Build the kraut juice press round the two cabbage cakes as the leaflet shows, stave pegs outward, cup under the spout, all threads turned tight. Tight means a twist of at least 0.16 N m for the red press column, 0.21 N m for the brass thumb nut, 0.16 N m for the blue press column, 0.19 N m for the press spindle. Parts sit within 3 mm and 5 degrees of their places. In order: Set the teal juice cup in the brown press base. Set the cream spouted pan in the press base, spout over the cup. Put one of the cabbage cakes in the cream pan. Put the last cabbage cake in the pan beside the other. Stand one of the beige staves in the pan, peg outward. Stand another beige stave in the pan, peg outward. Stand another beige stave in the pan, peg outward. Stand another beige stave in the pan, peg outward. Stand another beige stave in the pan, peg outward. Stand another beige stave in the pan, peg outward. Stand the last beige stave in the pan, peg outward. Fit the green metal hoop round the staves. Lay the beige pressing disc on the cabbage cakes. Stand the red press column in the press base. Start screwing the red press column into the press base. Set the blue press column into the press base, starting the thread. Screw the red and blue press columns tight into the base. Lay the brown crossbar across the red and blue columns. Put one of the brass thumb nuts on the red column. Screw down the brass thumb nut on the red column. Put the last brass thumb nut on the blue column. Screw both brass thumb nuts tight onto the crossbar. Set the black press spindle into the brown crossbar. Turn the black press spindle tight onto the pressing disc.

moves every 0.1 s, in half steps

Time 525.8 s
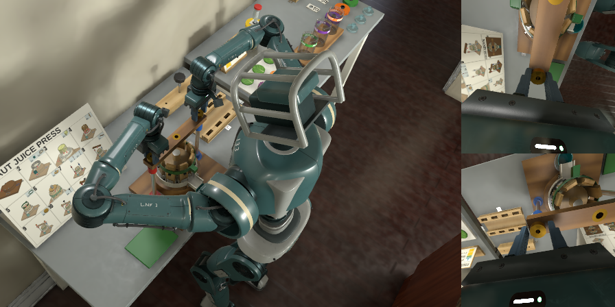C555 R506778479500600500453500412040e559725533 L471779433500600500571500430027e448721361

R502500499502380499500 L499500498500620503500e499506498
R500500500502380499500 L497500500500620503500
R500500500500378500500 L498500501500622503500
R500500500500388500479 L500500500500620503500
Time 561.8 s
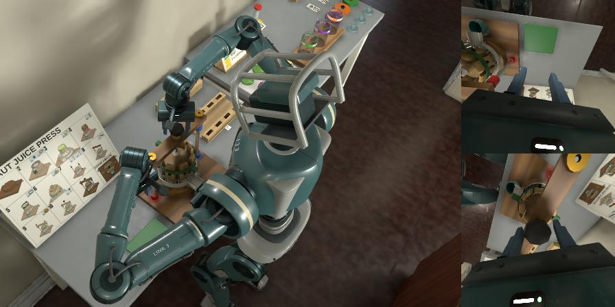C555 R489773456500600500402500481058e537714514 L467779397500600500432500427046e463734322

R500500500502380499500
R500500500502378499500
R498502501500380500500
R500502500500380500500e498518504
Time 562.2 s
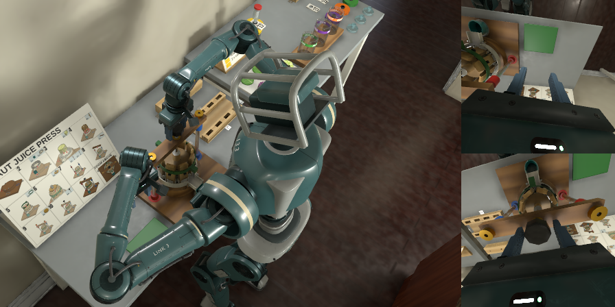C555 R489773456500600500442500418058e536719515 L467779397500600500432500427046e463734322

R500500500502380499500
R500500500502380499500
R500500500500380497500
R501500502500388497477
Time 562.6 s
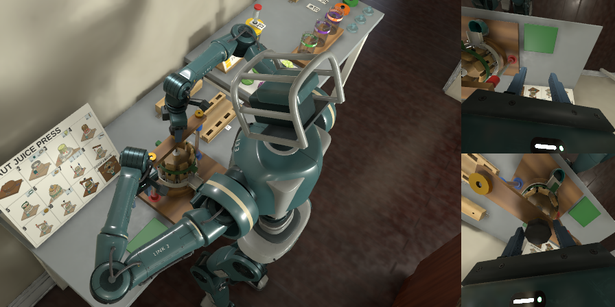C555 R489774456500600500536500407058e535723516 L467779397500600500432500427046e463734322

R500500500500430500500
R500500500500474500500
hold
hold
